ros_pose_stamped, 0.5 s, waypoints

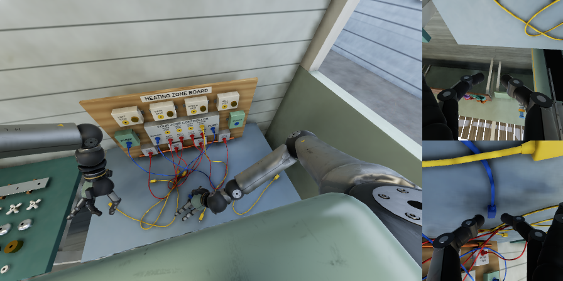R 339 29 29, 39 43 -81, -71 70 3, 25, tips 0 -22 145, 23 99 132, 0 20 146, -23 102 129. L 324 349 183, -58 15 -80, -14 -99 -9, 25, tips 0 22 145, 23 -102 129, 0 -21 147, -23 -101 131. Base. Camera 127 -17 775, 58 -15 -80, -24 -97 0
right_pose: {position: {x: 0.3390, y: 0.0287, z: 0.0292}, orientation: {x: -0.363, y: 0.880, z: 0.132, w: 0.277}}
right_gripper: {position: 0.0246}
right_thumb: {thumb_x: 0.0000, thumb_y: -0.0219, thumb_z: 0.1446}
right_index: {index_x: 0.0230, index_y: 0.0991, index_z: 0.1323}
right_middle: {middle_x: 0.0000, middle_y: 0.0204, middle_z: 0.1464}
right_ring: {ring_x: -0.0230, ring_y: 0.1022, ring_z: 0.1292}
left_pose: {position: {x: 0.3241, y: 0.3489, z: 0.1828}, orientation: {x: -0.948, y: 0.052, z: 0.307, w: 0.063}}
left_gripper: {position: 0.0248}
left_thumb: {thumb_x: 0.0000, thumb_y: 0.0218, thumb_z: 0.1447}
left_index: {index_x: 0.0230, index_y: -0.1023, index_z: 0.1295}
left_middle: {middle_x: 0.0000, middle_y: -0.0207, middle_z: 0.1468}
left_ring: {ring_x: -0.0230, ring_y: -0.1007, ring_z: 0.1309}
base: {forward: 0.0000, left: 0.0000, turn_left: 0.000}

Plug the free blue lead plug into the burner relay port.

right_pose: {position: {x: 0.3395, y: 0.0282, z: 0.0197}, orientation: {x: -0.363, y: 0.880, z: 0.132, w: 0.277}}
right_gripper: {position: 0.0245}
right_thumb: {thumb_x: 0.0000, thumb_y: -0.0218, thumb_z: 0.1446}
right_index: {index_x: 0.0230, index_y: 0.1031, index_z: 0.1286}
right_middle: {middle_x: 0.0000, middle_y: 0.0201, middle_z: 0.1463}
right_ring: {ring_x: -0.0230, ring_y: 0.1023, ring_z: 0.1291}
left_pose: {position: {x: 0.3240, y: 0.3489, z: 0.1829}, orientation: {x: -0.948, y: 0.052, z: 0.307, w: 0.063}}
left_gripper: {position: 0.0247}
left_thumb: {thumb_x: 0.0000, thumb_y: 0.0218, thumb_z: 0.1448}
left_index: {index_x: 0.0230, index_y: -0.1024, index_z: 0.1297}
left_middle: {middle_x: 0.0000, middle_y: -0.0206, middle_z: 0.1468}
left_ring: {ring_x: -0.0230, ring_y: -0.1035, ring_z: 0.1283}
base: {forward: 0.0002, left: 0.0000, turn_left: 0.000}
